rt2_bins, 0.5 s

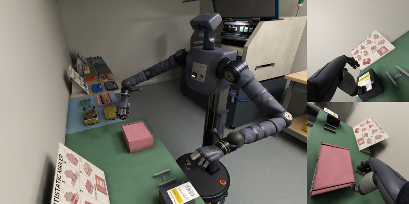R 594 -174 1010, 4 4 -100, 70 71 5, 33, tips 16 22 125, 21 70 125, 4 70 125, -12 71 121, -27 72 109. L 526 402 1015, 61 -9 -79, -78 12 -62, 64, tips 15 -8 124, 23 -86 126, 6 -86 125, -10 -41 66, -21 -39 60. Base. Camera 931 778 1613, -45 -77 -45, -85 52 -5

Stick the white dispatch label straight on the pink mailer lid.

0 128 128 128 128 128 128 215 128 134 128 128 122 128 128 122 128 128 123 128 128 122 128 124 139 113 123 96 128 192 128 116 128 128 143 128 128 143 128 128 128 128 128 128 128 128 128 128
